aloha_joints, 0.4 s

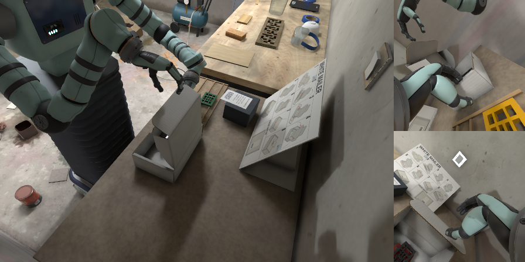R joints 50 12 -20 112 48 -121 73, 532 -58 292, 32 7 -94, 94 12 33, 46, tips 13 10 104, 17 69 105, 4 69 105. L joints 29 35 -30 89 110 -59 -44, 478 86 70, 13 -45 -88, -25 85 -47, 45, tips 13 -10 105, 18 -68 106, 3 -68 105. Torso joints 324. Base. Camera 810 -450 665, -28 60 -75, 87 49 6
[0.514, 0.604, -0.516, 1.545, 1.926, -1.038, -0.761, 0.56, 0.013, -0.010, 0.105, 0.018, -0.068, 0.106, 0.003, -0.068, 0.105, 0.877, 0.214, -0.348, 1.960, 0.843, -2.109, 1.277, 0.57, 0.013, 0.010, 0.104, 0.017, 0.069, 0.105, 0.004, 0.069, 0.105, 0.324, 0.000, 0.000, 0.000]

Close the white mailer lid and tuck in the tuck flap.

[0.519, 0.601, -0.535, 1.530, 1.900, -1.043, -0.755, 0.38, 0.013, -0.011, 0.105, 0.018, -0.049, 0.102, 0.003, -0.068, 0.105, 1.066, 0.218, -0.319, 1.664, 1.207, -2.364, 1.460, 0.58, 0.013, 0.009, 0.104, 0.017, 0.069, 0.105, 0.004, 0.068, 0.105, 0.323, 0.000, 0.000, 0.000]
